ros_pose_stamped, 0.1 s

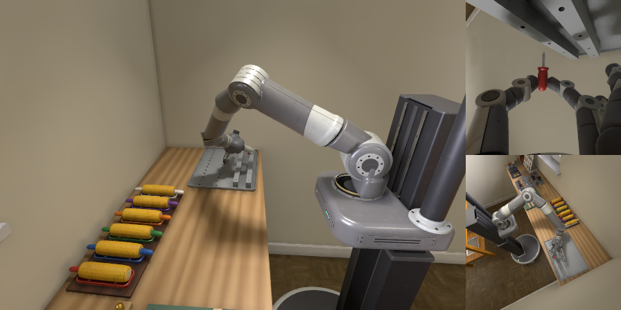R 385 -518 117, -58 -65 -49, 74 -67 1, 11, tips 0 -20 175, 30 103 172, 0 15 178, -30 104 173. Base. Camera 413 692 660, 4 -90 -43, -100 -4 1
pose: {position: {x: 0.3854, y: -0.5177, z: 0.1166}, orientation: {x: 0.790, y: 0.348, z: -0.458, w: 0.211}}
gripper: {position: 0.0112}
thumb: {thumb_x: 0.0000, thumb_y: -0.0197, thumb_z: 0.1755}
index: {index_x: 0.0303, index_y: 0.1032, index_z: 0.1720}
middle: {middle_x: 0.0000, middle_y: 0.0148, middle_z: 0.1778}
ring: {ring_x: -0.0303, ring_y: 0.1041, ring_z: 0.1727}
base: {forward: 0.0000, left: 0.0000, turn_left: 0.000}

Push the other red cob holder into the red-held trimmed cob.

pose: {position: {x: 0.4050, y: -0.4645, z: 0.1230}, orientation: {x: 0.808, y: 0.338, z: -0.434, w: 0.212}}
gripper: {position: 0.0000}
thumb: {thumb_x: 0.0000, thumb_y: -0.0113, thumb_z: 0.1721}
index: {index_x: 0.0303, index_y: 0.0952, index_z: 0.1760}
middle: {middle_x: 0.0000, middle_y: 0.0010, middle_z: 0.1727}
ring: {ring_x: -0.0303, ring_y: 0.1084, ring_z: 0.1697}
